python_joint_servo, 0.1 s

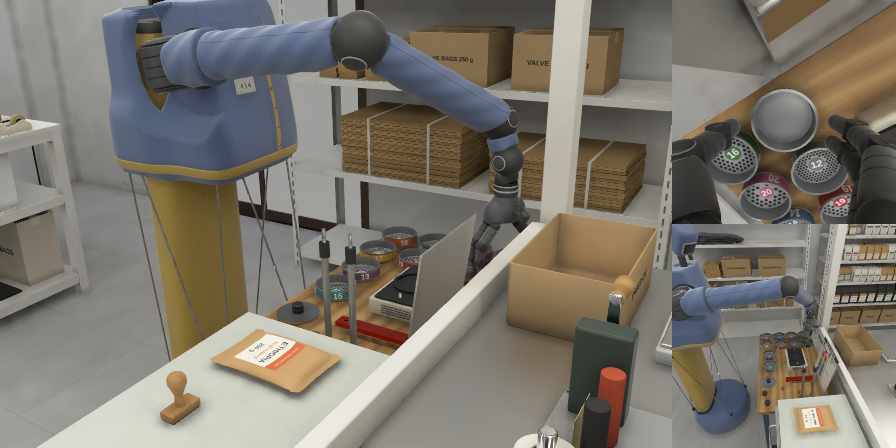R joints 100 2 -128 76 -56 18 -69, 855 76 826, 0 -1 -100, -57 -82 1, 115, tips 0 -70 177, 15 68 178, -15 68 178. Torso joints 720. Base. Camera 1409 -1475 1556, -53 77 -36, 83 55 -4
arm.servo_j([1.746, 0.038, -2.232, 1.322, -0.974, 0.317, -1.211])
arm.gripper.move(0.115)
arm.move_thumb(0.000, -0.070, 0.177)
arm.move_index(0.015, 0.068, 0.178)
arm.move_middle(-0.015, 0.068, 0.178)
torso.move(0.720)
base.move(0.000, 0.000, 0.000)

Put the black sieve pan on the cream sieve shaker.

arm.servo_j([1.726, 0.043, -2.215, 1.313, -0.989, 0.297, -1.225])
arm.gripper.move(0.116)
arm.move_thumb(0.000, -0.070, 0.176)
